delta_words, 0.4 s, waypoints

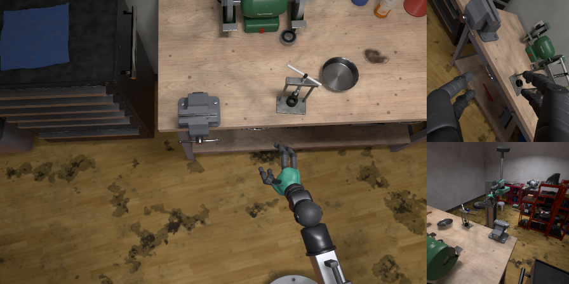R 188 1082 231, -26 59 76, 43 -64 64, 88, tips 18 -52 147, 18 52 147, -18 52 147, -18 -52 147. Camera 1255, -1 97 26, 100 1 0

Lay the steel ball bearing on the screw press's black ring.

R right 88 up 16 away 50 cw 19 tipleft 18 open 1t500499500i500501500m500501500r500499500
